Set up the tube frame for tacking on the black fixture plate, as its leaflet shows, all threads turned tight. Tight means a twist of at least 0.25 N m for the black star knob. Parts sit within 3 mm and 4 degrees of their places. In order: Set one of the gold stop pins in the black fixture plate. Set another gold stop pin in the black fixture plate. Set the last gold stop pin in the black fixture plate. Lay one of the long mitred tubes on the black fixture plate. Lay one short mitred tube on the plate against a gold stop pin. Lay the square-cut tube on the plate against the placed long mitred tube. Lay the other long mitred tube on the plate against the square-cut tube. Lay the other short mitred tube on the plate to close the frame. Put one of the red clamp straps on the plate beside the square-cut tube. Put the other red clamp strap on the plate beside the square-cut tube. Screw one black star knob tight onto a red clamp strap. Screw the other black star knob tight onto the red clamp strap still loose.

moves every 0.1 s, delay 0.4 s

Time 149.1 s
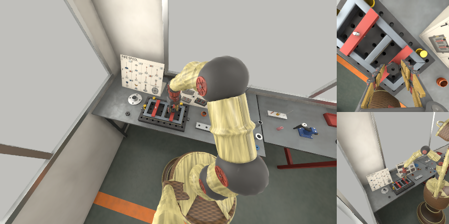C561 R510693362500600500586500551052e532547294

R501499499499437501500
R502498499499436500500
R501498499500436500500
R501498499500437500500
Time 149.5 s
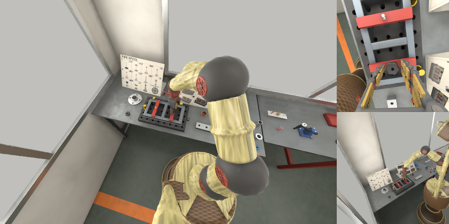C561 R510693362500600500527500596052e532547294

R501498498500437501500
R501498499500437501500
R501499499500437500500
R501499499500437500500
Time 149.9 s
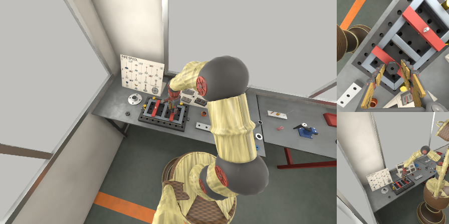C561 R510693362500600500442500581052e532547294

R501498499500436500500
R501498499500436500500
R501498499500437500500
R501499499500437500500
